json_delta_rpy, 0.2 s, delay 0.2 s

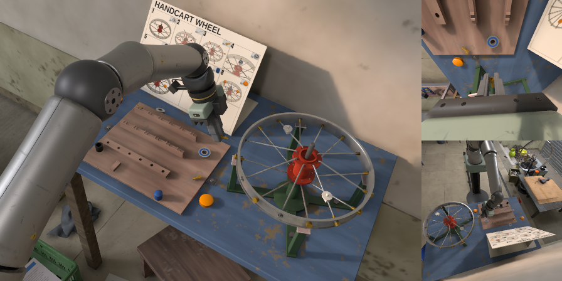R 720 -59 110, 1 -41 -91, 100 7 -2, 11. Camera 37 -334 916, 61 26 -75, 48 -87 9

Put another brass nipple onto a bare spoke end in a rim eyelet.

{"arm": {"position": {"x": 0.0, "y": -6.5, "z": 3.0}, "rotation": {"roll": -0.3, "pitch": -0.2, "yaw": -0.2}, "grip": 0.00}}
